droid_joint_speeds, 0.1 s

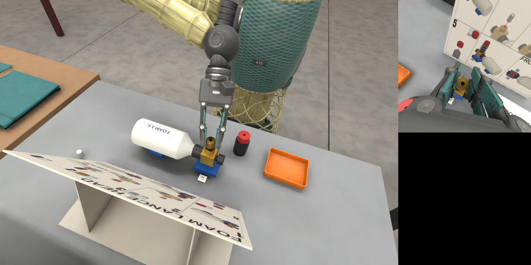R joints 123 39 68 116 74 61 70, 778 -52 144, 64 15 -75, 23 -97 0, 24. Torso joints 479. Camera 1109 20 563, -62 -20 -76, -34 94 4

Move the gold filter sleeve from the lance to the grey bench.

[0.10, 0.02, 0.04, 0.01, 0.13, 0.06, -0.06, 1.00, 0.000]
